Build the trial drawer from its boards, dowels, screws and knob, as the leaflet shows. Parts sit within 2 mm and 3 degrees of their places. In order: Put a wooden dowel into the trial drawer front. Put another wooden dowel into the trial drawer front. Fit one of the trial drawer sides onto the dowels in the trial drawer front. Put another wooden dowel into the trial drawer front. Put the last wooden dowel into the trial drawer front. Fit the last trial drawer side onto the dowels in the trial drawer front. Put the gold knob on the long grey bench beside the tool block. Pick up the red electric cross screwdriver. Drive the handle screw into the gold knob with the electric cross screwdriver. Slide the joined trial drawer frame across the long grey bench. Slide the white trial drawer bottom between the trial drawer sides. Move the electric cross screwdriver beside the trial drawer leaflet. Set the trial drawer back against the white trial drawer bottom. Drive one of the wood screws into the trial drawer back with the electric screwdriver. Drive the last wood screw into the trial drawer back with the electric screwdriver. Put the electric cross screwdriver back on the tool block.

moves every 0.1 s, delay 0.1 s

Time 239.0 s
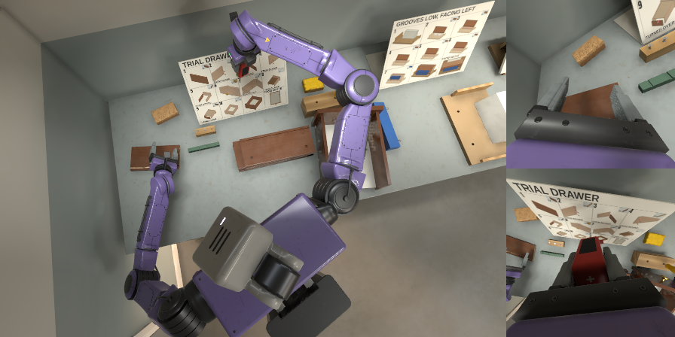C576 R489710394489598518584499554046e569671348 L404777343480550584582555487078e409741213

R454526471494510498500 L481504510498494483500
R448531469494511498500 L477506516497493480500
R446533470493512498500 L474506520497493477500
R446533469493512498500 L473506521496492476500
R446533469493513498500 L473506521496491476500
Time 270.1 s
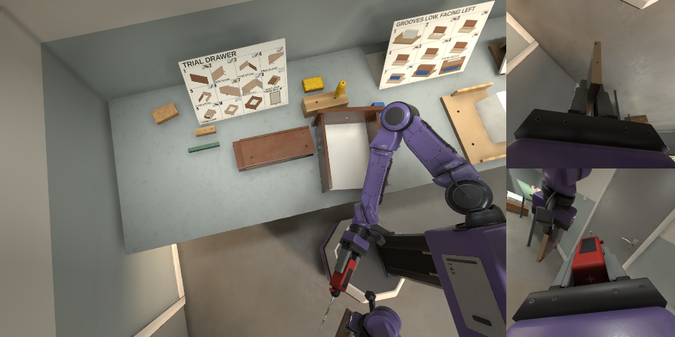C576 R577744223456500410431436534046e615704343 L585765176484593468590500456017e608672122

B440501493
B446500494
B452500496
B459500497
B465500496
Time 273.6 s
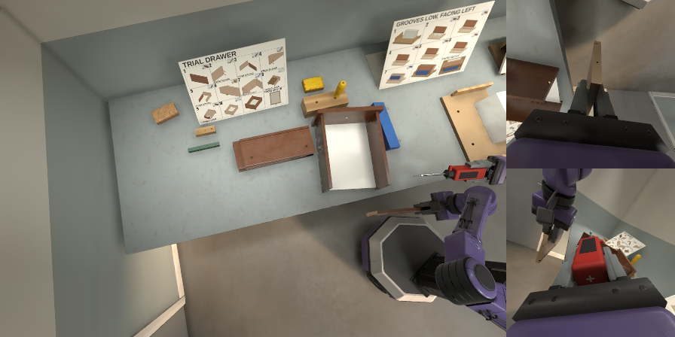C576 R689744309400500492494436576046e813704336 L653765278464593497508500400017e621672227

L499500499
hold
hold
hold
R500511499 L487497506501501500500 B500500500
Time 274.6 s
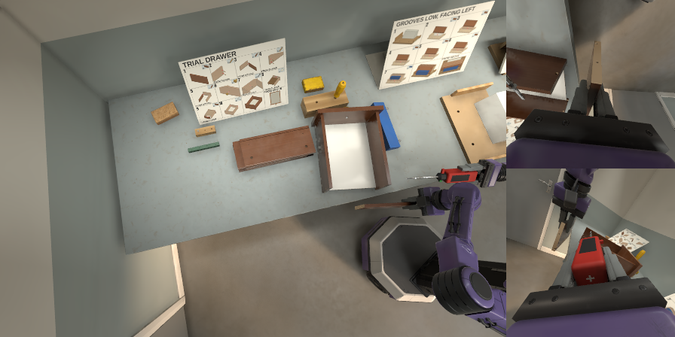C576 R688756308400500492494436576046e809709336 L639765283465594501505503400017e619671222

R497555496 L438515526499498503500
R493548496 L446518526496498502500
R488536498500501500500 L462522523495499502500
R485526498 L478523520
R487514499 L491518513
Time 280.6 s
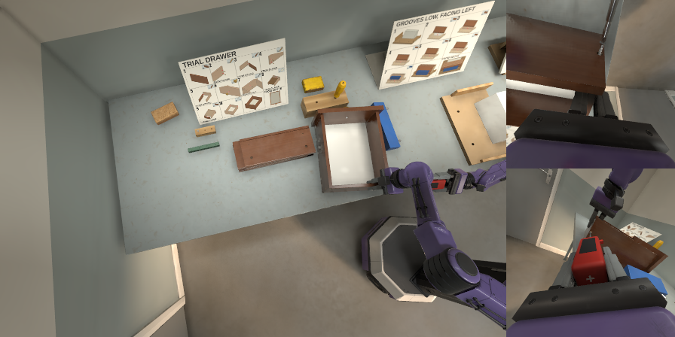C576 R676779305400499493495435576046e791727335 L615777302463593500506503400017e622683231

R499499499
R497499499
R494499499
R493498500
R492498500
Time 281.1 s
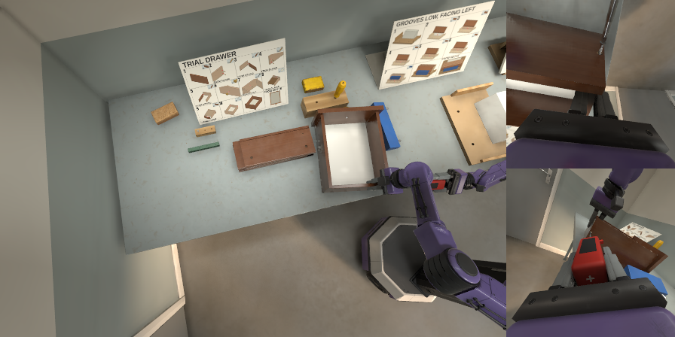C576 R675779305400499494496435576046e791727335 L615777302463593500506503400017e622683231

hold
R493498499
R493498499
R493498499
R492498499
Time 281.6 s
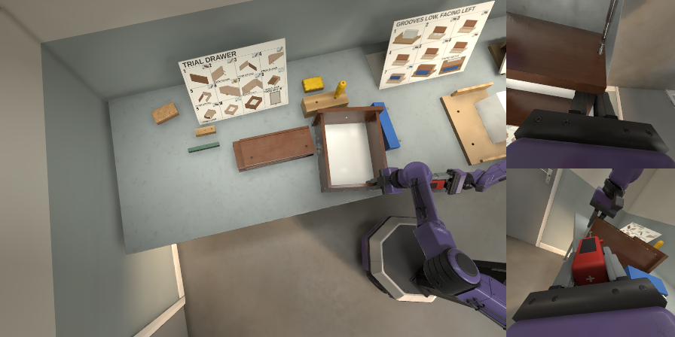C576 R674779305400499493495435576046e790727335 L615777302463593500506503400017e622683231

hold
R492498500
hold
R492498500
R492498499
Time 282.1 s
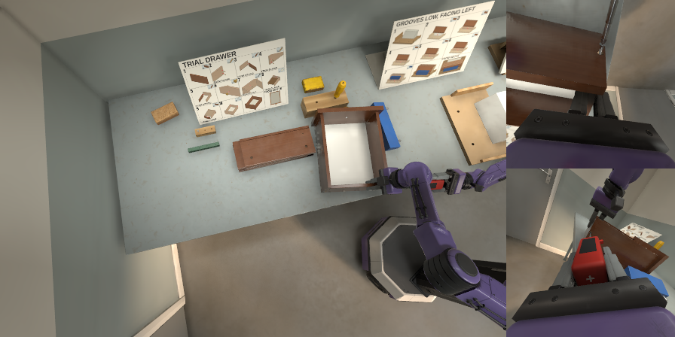C576 R674779305400499493495435576046e790728335 L614777302463593500506502400017e622683231

R492498499
R492498499
R492498499
hold
R492498499
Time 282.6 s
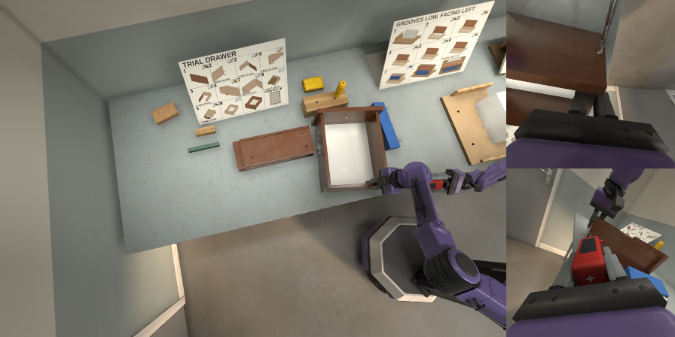C576 R673779305400499493496435576046e789728335 L614777302463593500506502400017e622683231

R491498499
hold
hold
hold
hold
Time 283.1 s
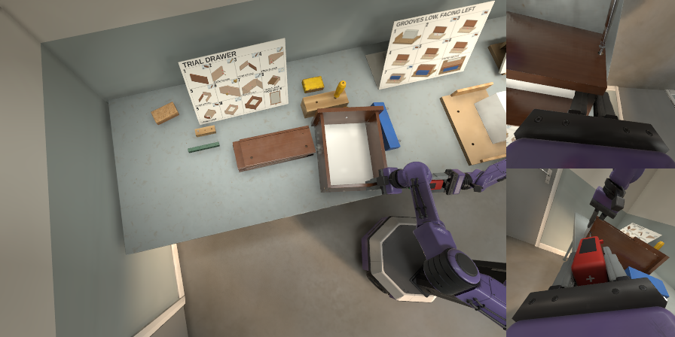C576 R673779305400499493496435576046e789728335 L614777302463593500506502400017e622683231

R492498500
hold
R492498500
hold
R492498499
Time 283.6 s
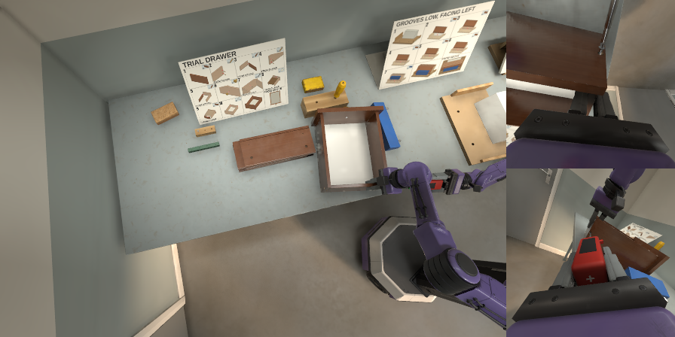C576 R673779305400499493496435576046e789728335 L614777302463593500506502400017e622683231

R492498499
R492498499
hold
R492498500
hold
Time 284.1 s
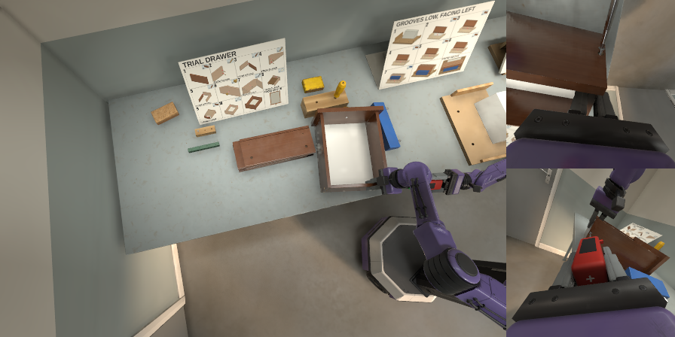C576 R672779305400499493496435576046e788728335 L614777302463593500506502400017e622683231

hold
hold
hold
R492498499
hold
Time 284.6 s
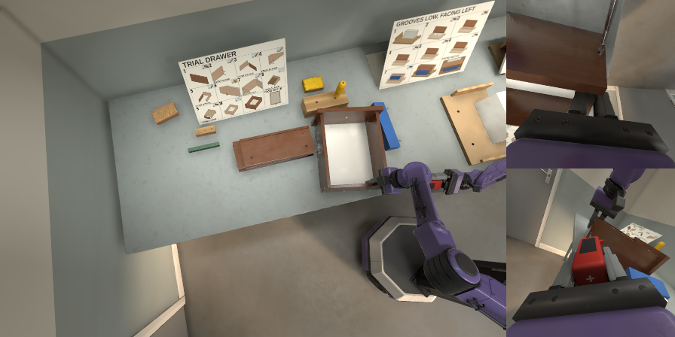C576 R672779305400499493496435576046e788728335 L614777302463593500506502400017e622683231

hold
R492498500
hold
R492498500
R491498499
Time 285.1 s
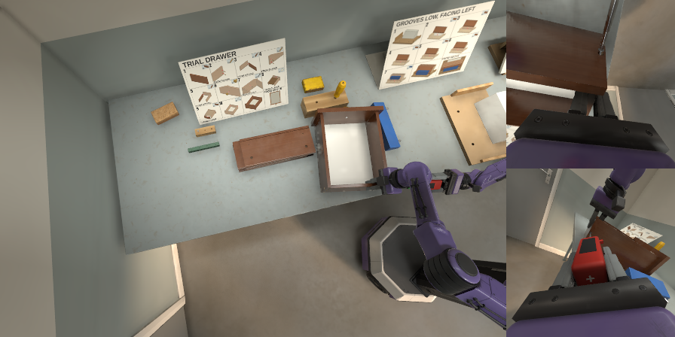C576 R672779305400499493496435576046e788728335 L614777302463593500506502400017e622683231

hold
hold
hold
hold
R492498500
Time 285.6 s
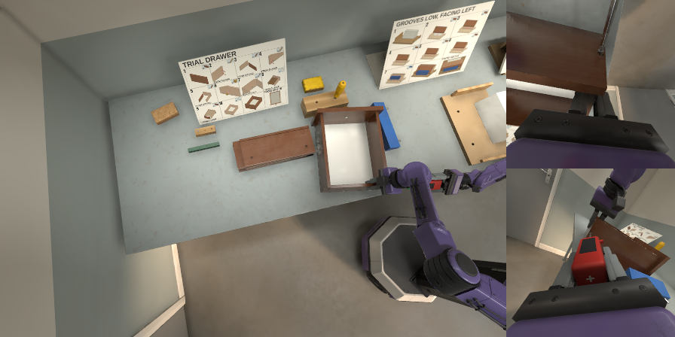C576 R672779305400499493496435576046e788728335 L614777302463593500506502400017e622683231

hold
R492498500
hold
R491498500
hold
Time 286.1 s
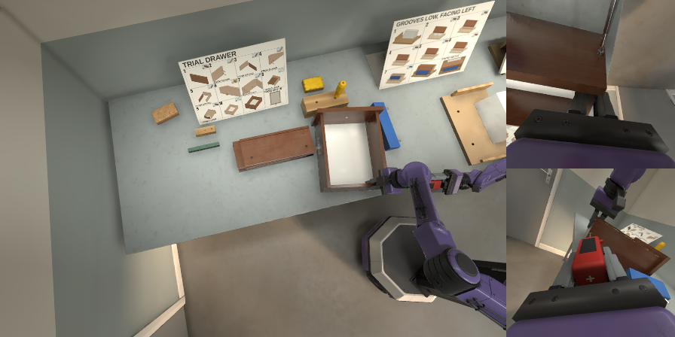C576 R671779305400499493496435576046e787728335 L614777302463593500506502400017e622683231

R492498500
L507499500
R492498500
hold
R492498500
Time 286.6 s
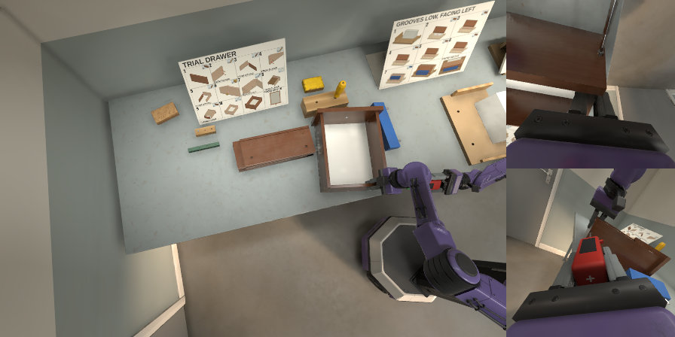C576 R671779305400499493495435576046e787728335 L614777302463593500506502400017e622683231

R491498500
hold
hold
hold
hold
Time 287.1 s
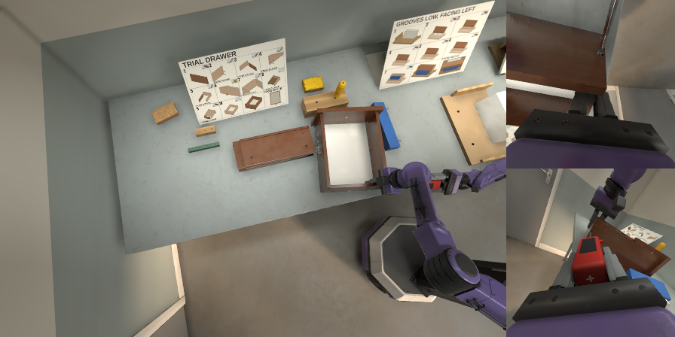C576 R671779305400499493495435576046e787729335 L614777302463593500505502400017e622683231

hold
hold
hold
R492498500
hold
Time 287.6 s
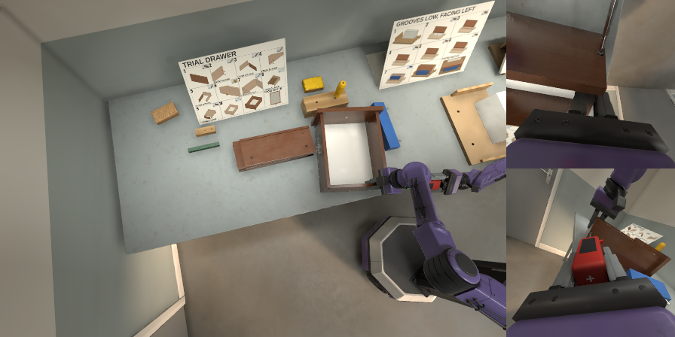C576 R671779305400499493495435576046e787729335 L614777302463593500505502400017e622683231

hold
hold
hold
hold
hold
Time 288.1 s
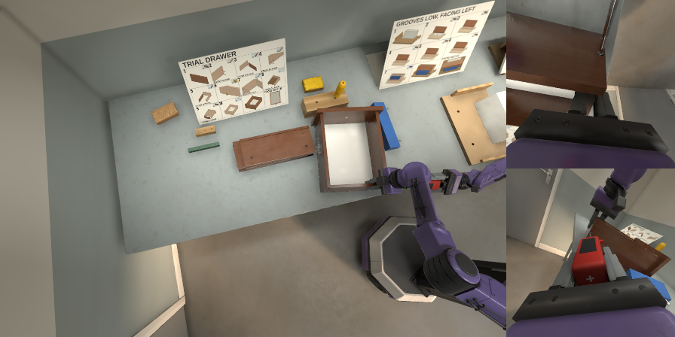C576 R671779305400499493495435576046e787729335 L614777302463593500505502400017e622683231

hold
hold
hold
hold
hold
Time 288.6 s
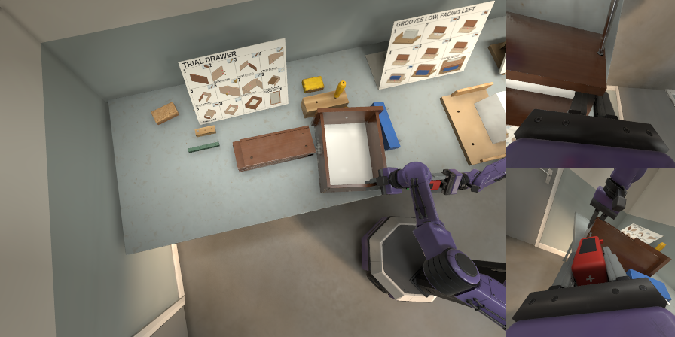C576 R671779305400499493495435576046e787729335 L614777302463593500505502400017e622683231

hold
hold
hold
hold
hold
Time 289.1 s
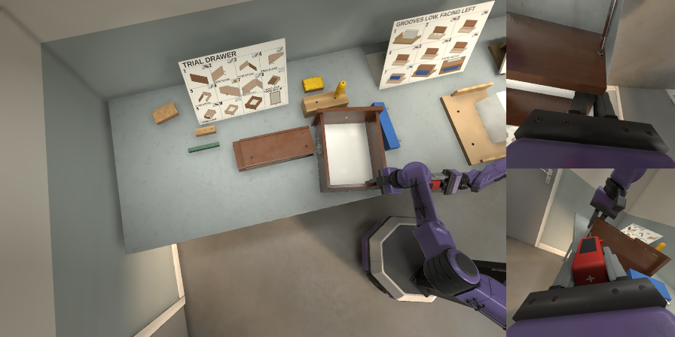C576 R671779305400499493495435576046e787729335 L614777302463593500505502400017e622683231

hold
hold
hold
hold
hold
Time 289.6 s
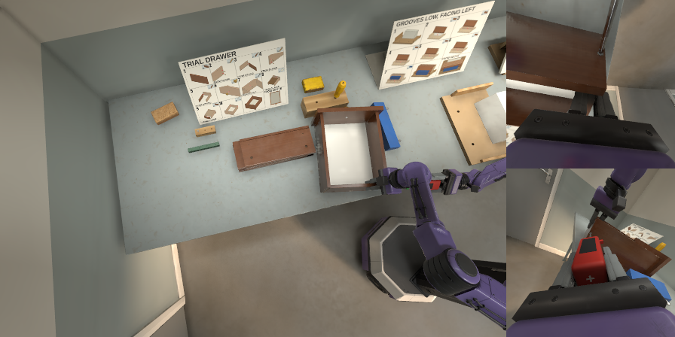C576 R670779305400499493495435576046e787729335 L614777302463593500505502400017e622683231

hold
hold
hold
hold
hold
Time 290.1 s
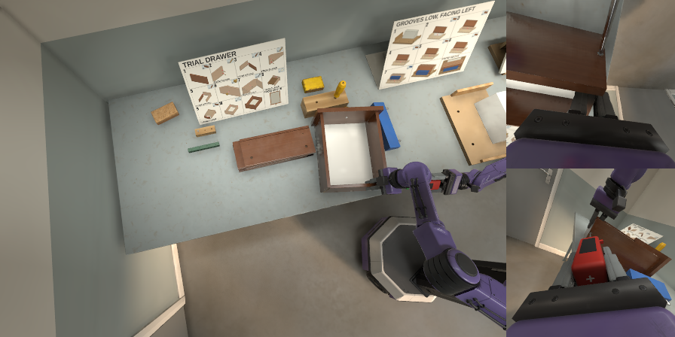C576 R670779305400499493495435576046e787729335 L614777302463593500506502400017e622683231

hold
hold
hold
hold
hold
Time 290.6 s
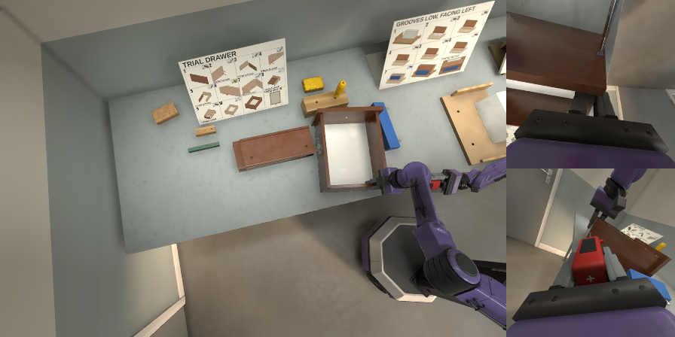C576 R670779305400499493495435576046e787729335 L614777302463593500506502400017e622683231

R493498500
hold
hold
R492498500
hold
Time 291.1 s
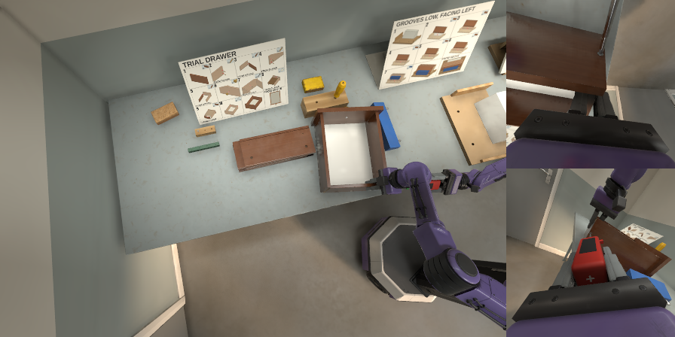C576 R670779305400499493495435576046e787729335 L614777302463593500506502400017e622683231

hold
R491498500
hold
hold
R492497500
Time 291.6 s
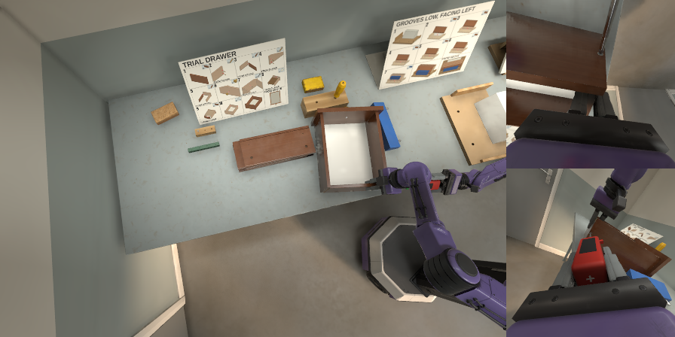C576 R670779305400499493496435576046e787729335 L614777302463593500506502400017e622683231

hold
hold
R492498500
R491498500
hold
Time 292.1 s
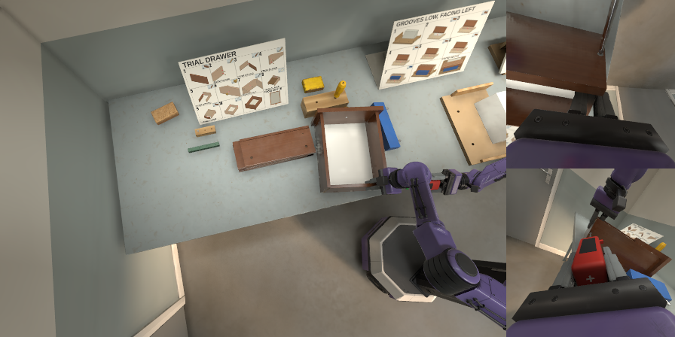C576 R670779305400499493495435576046e787729335 L614777302463593500505502400017e622683231

hold
hold
hold
hold
hold
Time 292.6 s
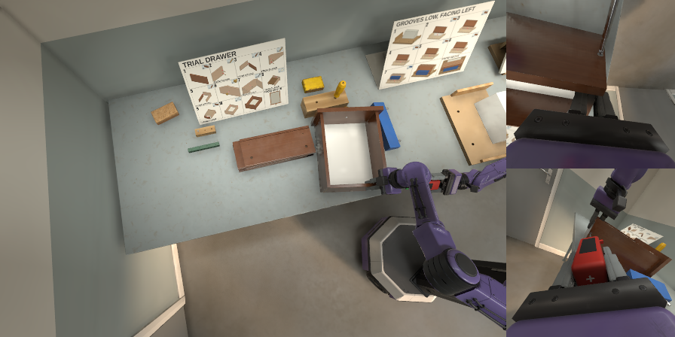C576 R670779305400499493496434575046e786729335 L614777302463593500505502400017e622683231

hold
hold
R496498500
R499498500
R505498501
R510498501
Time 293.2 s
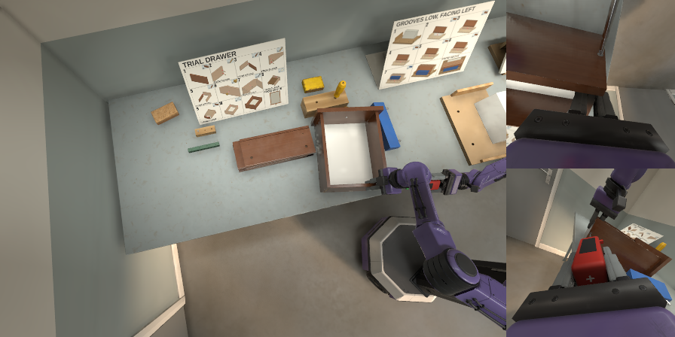C576 R670779305400499493495435576046e787729335 L614777302463593500505502400017e622683231

R514498501
R516498500
R513499500
hold
hold
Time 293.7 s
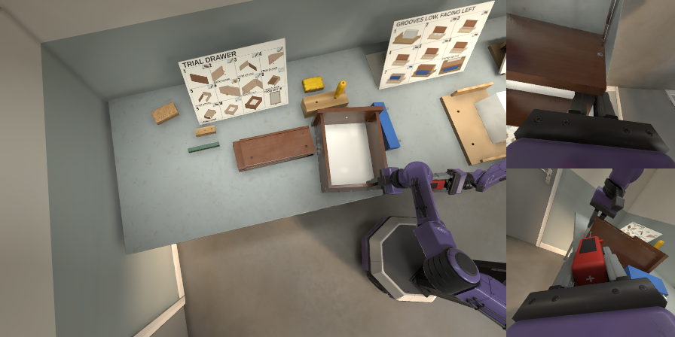C576 R675779305400500493495436576046e790727336 L615777302463593500506502400017e622683231

hold
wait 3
R499486506494503501500 L506499491501499500500
R496472513487507501500 L510499483501497500500
R492456521480511500500e513487504 L514499475501496500500
R490446525476514500500e515485504 L515499470501495500500
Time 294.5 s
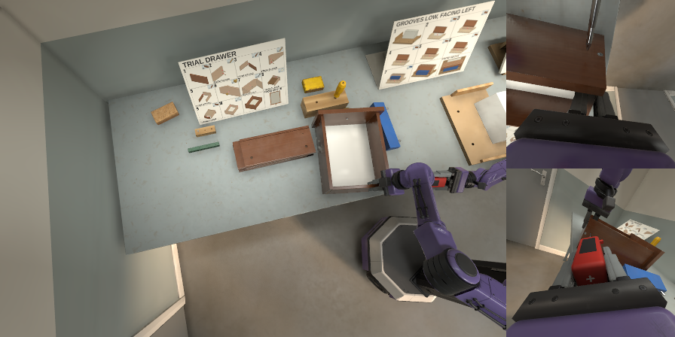C576 R674775308400499498498442581046e791725336 L617777300463593500507503400017e621682231

R489441528473516499500 L516499468500495500500
R486437531472517499500 L519499468501495500500
R482437532472518498500 L521499469500496499500
R484441531473517495500 L518499471500497500500
R486444530474516493500 L518499472500496499500
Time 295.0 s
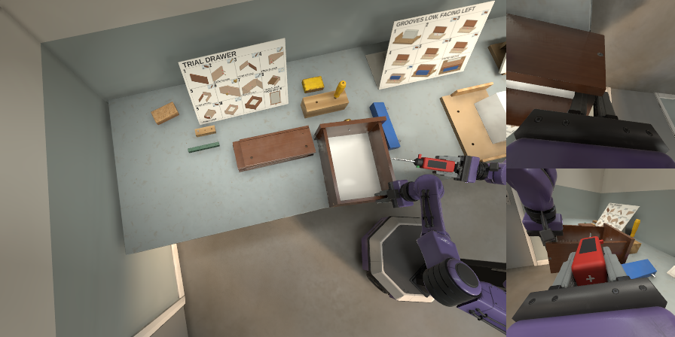C576 R669753320402507519516474595046e795718339 L623777289463593498513503401017e619679225

R488448528475514491500 L519499472500495499500
R490457523479512491500 L519499474500494499500
R492465518483509492500 L517499477500494499500
R495478510490506495500 L512499484
R498488505
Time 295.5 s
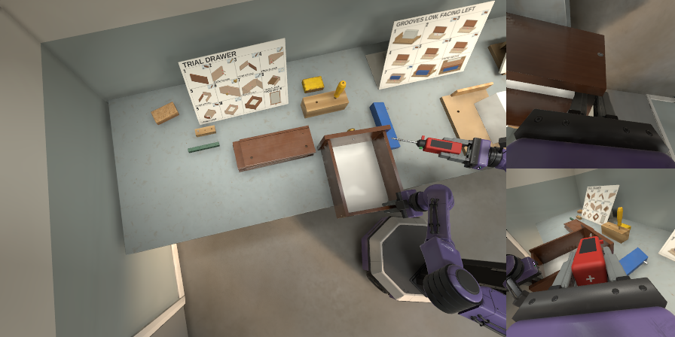C576 R665735330409527531532500595046e792706344 L630777279463593495519503402017e617678222

R500495501498501499500 L504499496
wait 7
R501498498
hold
hold
hold
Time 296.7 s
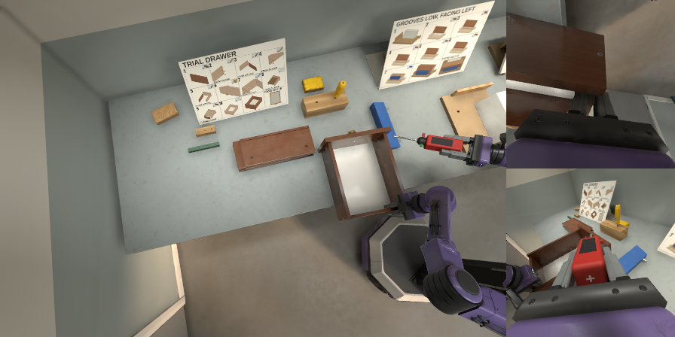C576 R664733331410529531533502594046e791704345 L631777278463593495520502402017e617677221

R497488507495504495500 L512499493501496500500
R493477516489508489500 L522499488501492500500
R490465526483511482500e475466510 L532499488501487500500
R491461530480512476500e471459510 L536499492500484500500
R495462531480512472500 L534499502500482500500
R500466530481511469500 L532499510500481499500
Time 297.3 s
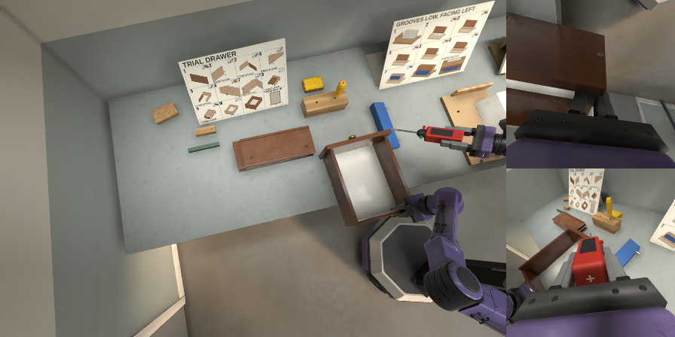C576 R661726338420548535544508590046e784695348 L638777276464593491530503405017e618678224

R508471527482510468500 L529499519501481499500
R517476523482510467500 L528499524501481499500
R528480517480510468500 L526499529501481500500
R539482511478511469500 L525499531501482500500
R548480504476512472500 L522499534501482500500
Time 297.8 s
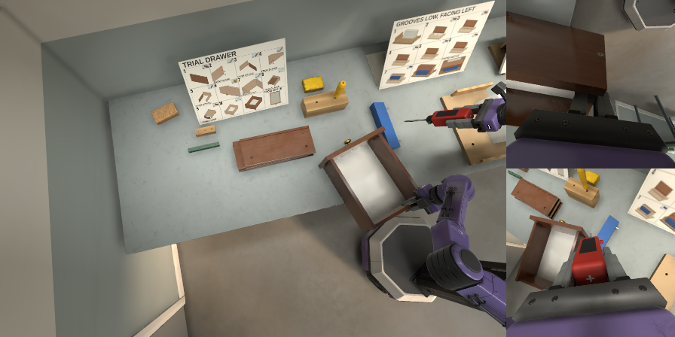C576 R664715349455585527560506580046e772679348 L649777282467593482552502414017e624682235

R552478498475512474500 L520499535501483500500
R546475496479511476500 L517499535502484500500
R535475497485508478500 L515499531502486500500
R520481499492505484500 L510499522502490500500
R509489500
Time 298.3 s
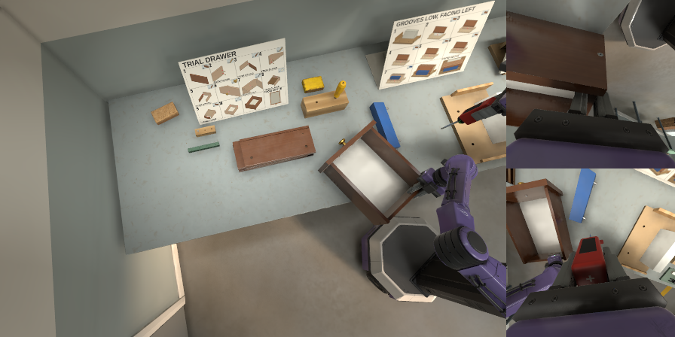C576 R682707350491600503572504569046e769668346 L657777296472593476569502427017e633687246

R504496500
L501499501
R502499500 L501499501501497500500
R501499500500500500500
hold
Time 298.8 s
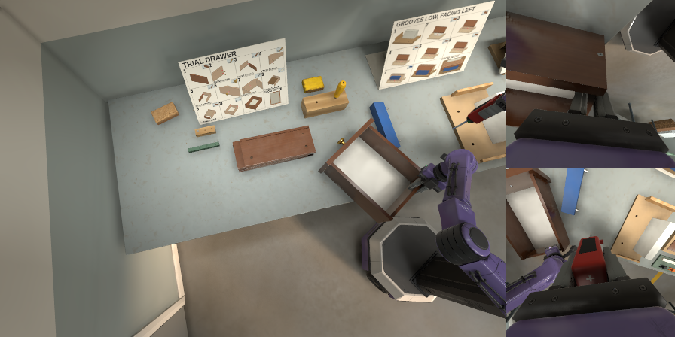C576 R684704350499600501574500567046e767665345 L658777299473593475571502430017e635688248

hold
hold
hold
L500500499501499500523
hold
hold
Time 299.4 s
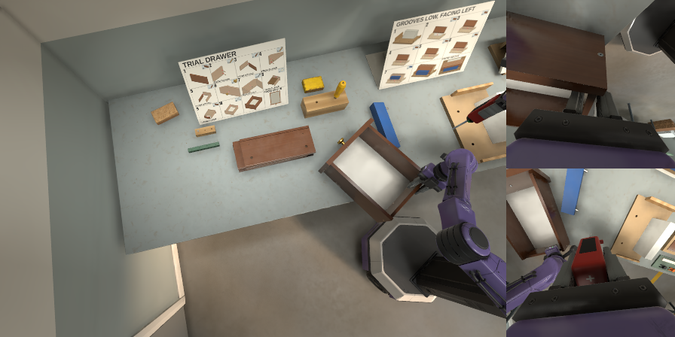C576 R684704350499600501574500567046e767665345 L658777299473593475572502430039e635688248

L500500500500499500500
L500499500
L500498500
L501495501
L505485503
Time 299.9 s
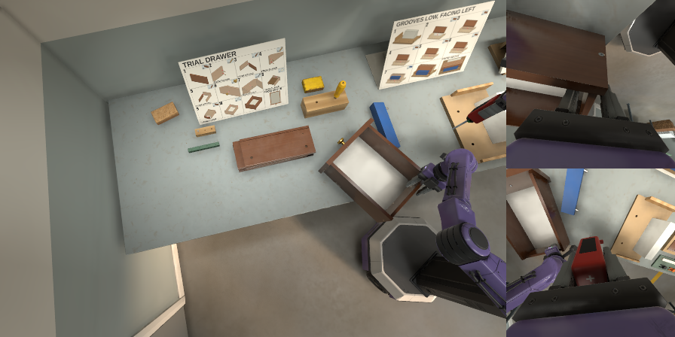C576 R684704350499600501574500567046e767665345 L658777299473593475572502431040e635688248

L509474505
L516464500e502482501
L523460492e500478498
L529463480e497481496
L531470471
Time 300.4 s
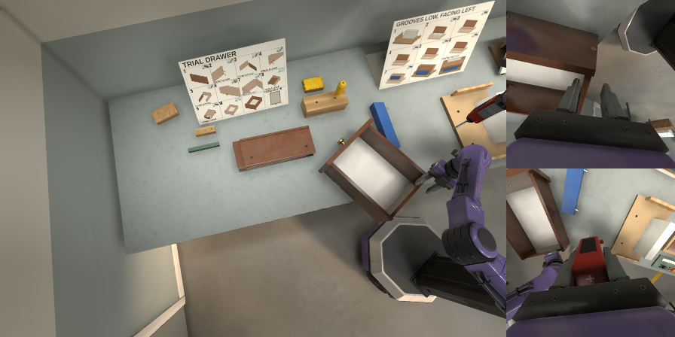C576 R684704350499600501574500567046e767665345 L663766299473593475572502431040e636683248

L529478469
L523484473
L515490482
hold
hold
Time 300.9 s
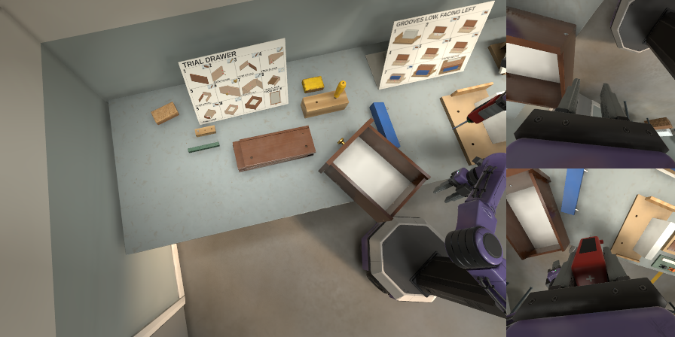C576 R684704350499600501574500567046e767664345 L673758290473593475572503431040e634678246

hold
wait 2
B501500505
B503500513
B506500524
B509500534
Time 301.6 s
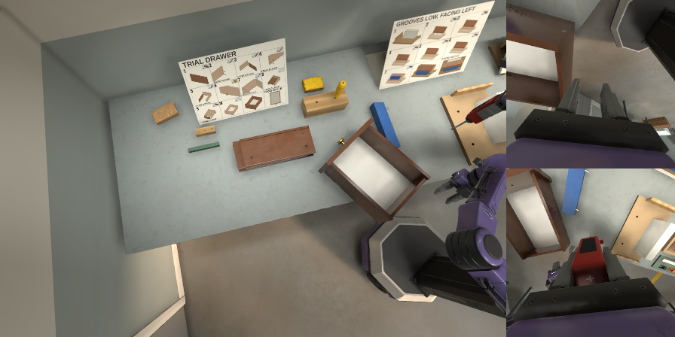C576 R683704349499600501573501568046e765664345 L672758288474593475573502432040e633678244

R497499499 B511500544
L498500499 B513501553
R498499499 B515501560
B517501567
R499499498 B519501572
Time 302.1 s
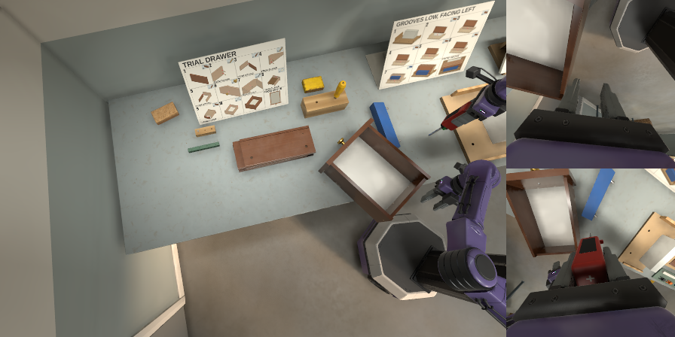C576 R658704342499600500561501579046e741664352 L658758281478593471583502445040e627678231

L499500499 B520501579
B521502582
B521502586
R500498498 B522502586
B522502586
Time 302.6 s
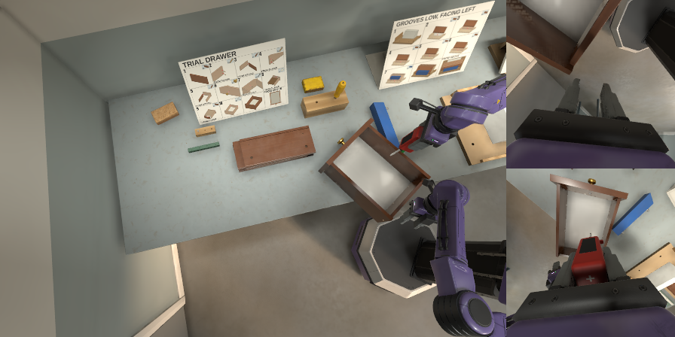C576 R620704321499600500537501593046e697664353 L637758262487593466595502470040e621678205

B522502585
B521502584
B521502580
B519502576
B518501570
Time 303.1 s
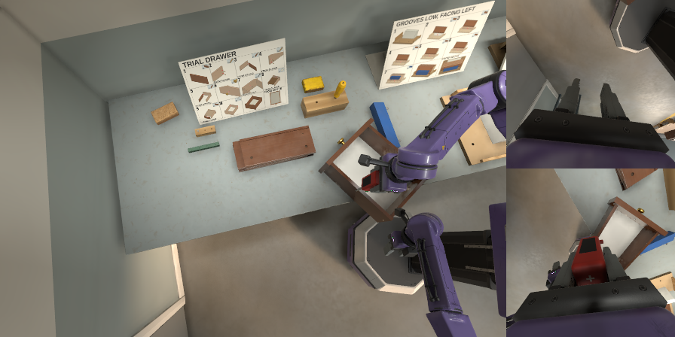C576 R587704288499600500508500600046e652664341 L621758236498593464600502499040e622678178

B516501563
B515501556
B512501549
B510501540
R501498501 B507501529
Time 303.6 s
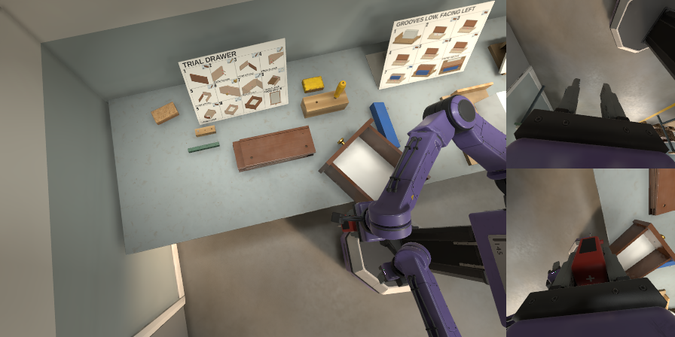C576 R571704258499600500486500599046e622664324 L615758215506593464598502521040e629678158

R502498502 L501499501 B505501519
L501499502 B502501509
R502499503 B504501503
B510501499
B519500498
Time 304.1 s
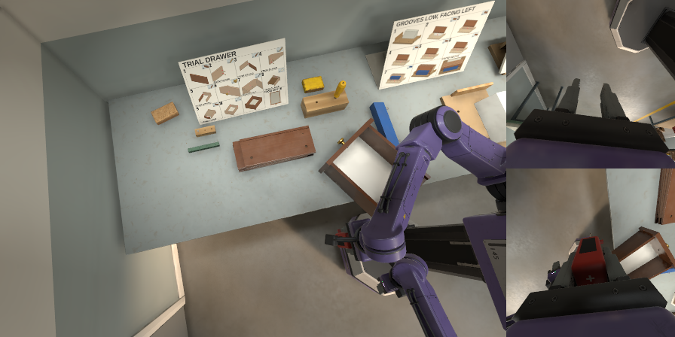C576 R567704250499600499480500598046e614664319 L614758209508593464596502527040e631678153

L498501499500500500500 B528500495
L497502499 B537500494
B545500493
B552500492
B558500491
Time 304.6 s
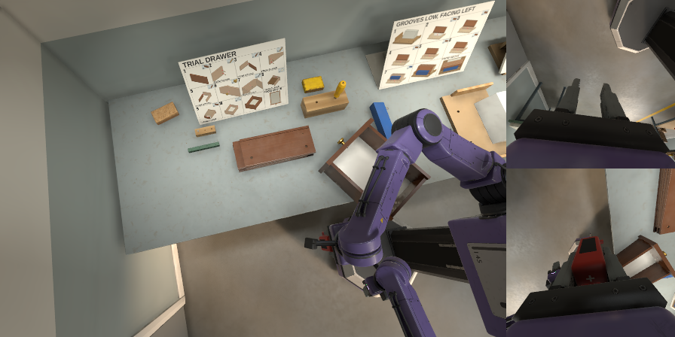C576 R552704247499600499480500598046e599665316 L599758207507593464596503527040e616677151

B563499491
B568499490
R499499500 B572499491
L499500500 B575499492
B576499492
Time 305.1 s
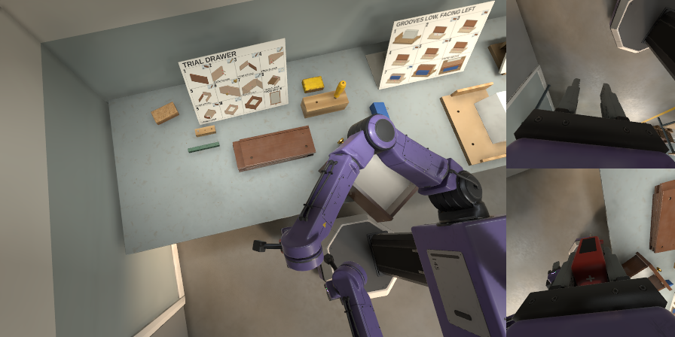C576 R521704245499600499483500599046e570664312 L566758203506593464597503524040e582678147

B575499493
B574499493
B572499493
B569499494
B565499495
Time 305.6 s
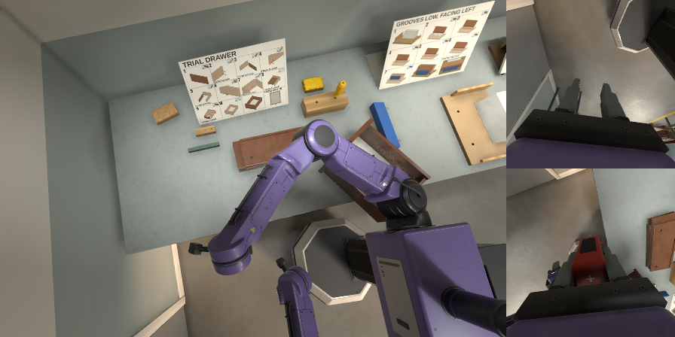C576 R484704243499600499486500599046e535664309 L528758200506593464598502521040e542678143

B560499495
B553499496
B546500497
B538500499
B530500498
